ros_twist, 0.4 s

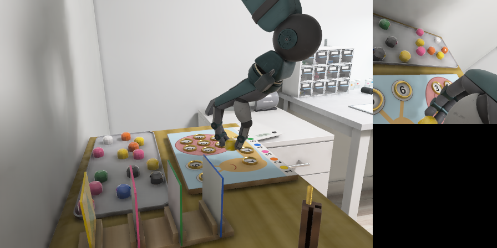R 276 -153 864, 2 -1 -100, 77 -63 2, 20, tips 15 28 124, 21 63 126, 4 63 125. Camera 323 413 1085, 7 -95 -30, -100 -7 -4

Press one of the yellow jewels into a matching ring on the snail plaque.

twist: {linear: {x: -0.084, y: -0.003, z: -0.024}, angular: {x: 0.00, y: 0.02, z: -0.22}}
gripper: {position: 0.005}
thumb: {thumb_x: 0.000, thumb_y: -0.008, thumb_z: 0.004}
index: {index_x: 0.001, index_y: 0.007, index_z: 0.001}
middle: {middle_x: -0.001, middle_y: 0.004, middle_z: 0.001}
